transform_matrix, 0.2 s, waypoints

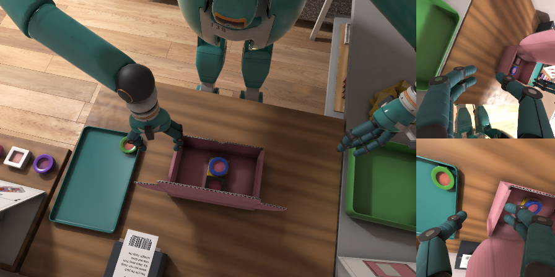R 488 -151 109, 12 6 -99, -26 97 3, 67, tips 0 -43 145, 12 41 147, -12 42 147. L 457 298 172, 31 -43 -85, 28 -81 52, 34, tips 0 26 146, 12 -25 146, -12 -24 147. Base. Camera 751 19 817, -39 -6 -92, -14 99 -1
right matrix: -0.959 -0.255 0.122 0.488 -0.250 0.967 0.060 -0.151 -0.133 0.027 -0.991 0.109; gripper: 0.067; thumb: 0.000 -0.043 0.145; index: 0.012 0.041 0.147; middle: -0.012 0.042 0.147
left matrix: 0.907 0.283 0.313 0.457 0.401 -0.807 -0.433 0.298 0.131 0.518 -0.845 0.172; gripper: 0.034; thumb: 0.000 0.026 0.146; index: 0.012 -0.025 0.146; middle: -0.012 -0.024 0.147
base: 0.000 0.000 0.000

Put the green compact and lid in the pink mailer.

right matrix: -0.870 -0.466 0.159 0.483 -0.454 0.884 0.108 -0.204 -0.191 0.022 -0.981 0.094; index: 0.012 0.042 0.147
left matrix: 0.906 0.283 0.313 0.457 0.401 -0.808 -0.431 0.298 0.131 0.516 -0.846 0.172; index: 0.012 -0.024 0.146; middle: -0.012 -0.025 0.146
